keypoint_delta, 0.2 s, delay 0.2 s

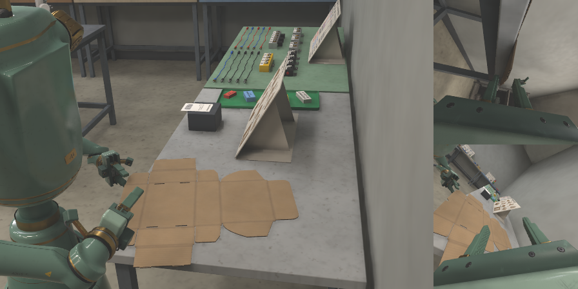R -217 611 923, 33 -5 94, 41 -89 -19, 71. L -331 802 1359, 60 1 -80, 1 -100 0, 30. Base. Camera 805, -2 45 89, 100 4 0

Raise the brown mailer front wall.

R500500500 L526501463501509501501491501 B500500500
